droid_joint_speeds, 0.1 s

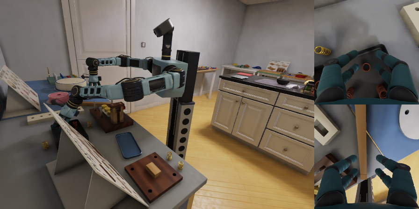R joints 91 42 -89 86 -90 92 -30, 534 -203 111, 0 0 -100, -26 -97 0, 41, tips 19 -29 131, 19 29 131, -19 29 131, -19 -29 131. L joints 85 28 -98 68 -119 54 -36, 698 169 47, 58 2 -82, 3 -100 0, 38, tips 19 27 131, 19 -27 131, -19 -27 131, -19 27 131. Torso joints 630. Base. Camera 425 983 494, -30 -88 -38, -95 29 7

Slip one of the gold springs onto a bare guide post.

[0.00, 0.00, 0.00, 0.00, 0.00, 0.00, 0.00, 0.63, 0.000, 0.000, 0.000, 0.000, 0.000, 0.000, 0.000, 0.000, 0.000, 0.000, 0.000, 0.000, 0.17, 0.12, 0.08, 0.08, 0.14, 0.20, -0.10, 0.66, 0.000, 0.000, 0.000, 0.000, 0.000, 0.000, 0.000, 0.000, 0.000, 0.000, 0.000, 0.000, 0.000, 0.000, 0.000, 0.00]
